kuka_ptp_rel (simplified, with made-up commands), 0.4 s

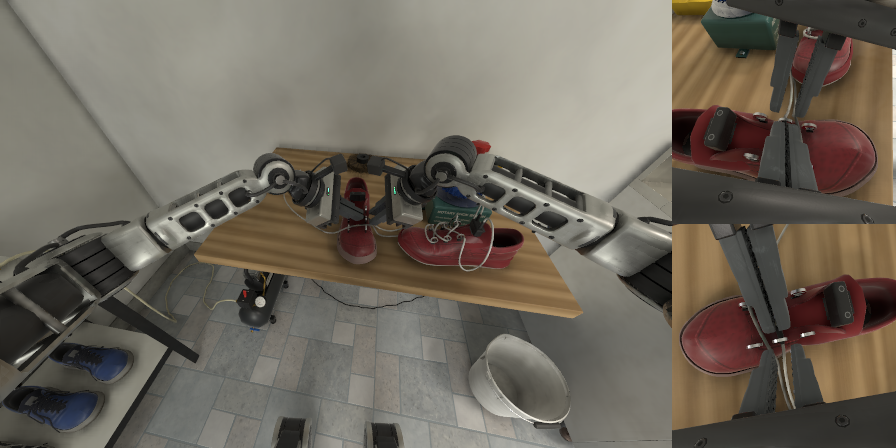R joints 64 38 -67 103 -112 70 -34, 502 -69 80, 32 41 -85, 94 -1 35, 15. L joints 56 29 -62 96 -103 54 -47, 500 -27 86, 23 -73 -64, -94 1 -35, 2. Torso joints 406. Base. Camera 121 4 431, 71 3 -71, 5 -100 0

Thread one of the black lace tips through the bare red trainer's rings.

R: PTP_REL {A1 -4.68, A2 4.65, A3 6.35, A4 -0.26, A5 12.43, A6 -9.04, A7 -11.73}
L: PTP_REL {A1 0.01, A2 3.54, A3 2.24, A4 2.71, A5 3.92, A6 1.00, A7 -1.93}
L: GRIP(0.0)
